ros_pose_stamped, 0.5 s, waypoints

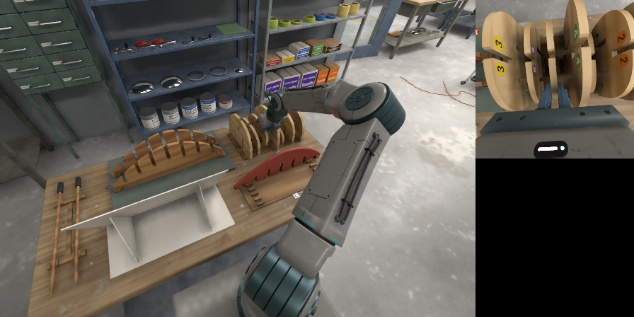R 632 -300 973, 40 0 -92, 1 -100 0, 11. Base. Camera -4 118 1610, 62 -28 -74, -41 -91 0
pose: {position: {x: 0.6319, y: -0.2998, z: 0.9735}, orientation: {x: -0.979, y: -0.006, z: -0.204, w: 0.001}}
gripper: {position: 0.0114}
base: {forward: 0.0000, left: 0.0000, turn_left: 0.000}

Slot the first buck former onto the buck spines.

pose: {position: {x: 0.6311, y: -0.2796, z: 1.0821}, orientation: {x: -0.979, y: -0.006, z: -0.205, w: 0.001}}
gripper: {position: 0.0000}
